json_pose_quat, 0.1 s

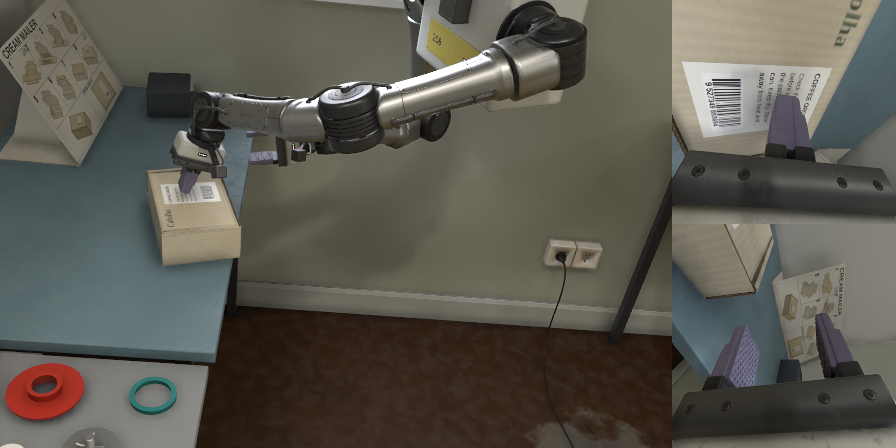R 443 -177 121, 95 -28 -14, 14 -5 99, 57. L 616 -96 98, 35 -3 -94, 93 -9 35, 0. Base. Camera 956 1243 965, -38 -73 -57, -91 40 10
{"right": {"position": [0.443, -0.177, 0.121], "rotation": [0.522, 0.607, 0.450, 0.394], "gripper": 0.057}, "left": {"position": [0.616, -0.096, 0.098], "rotation": [0.132, 0.729, 0.661, 0.121], "gripper": 0.000}, "base": [0.000, 0.000, 0.000]}

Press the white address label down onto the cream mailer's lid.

{"right": {"position": [0.437, -0.186, 0.122], "rotation": [0.527, 0.607, 0.449, 0.391], "gripper": 0.094}, "left": {"position": [0.613, -0.095, 0.089], "rotation": [0.131, 0.729, 0.661, 0.119]}}
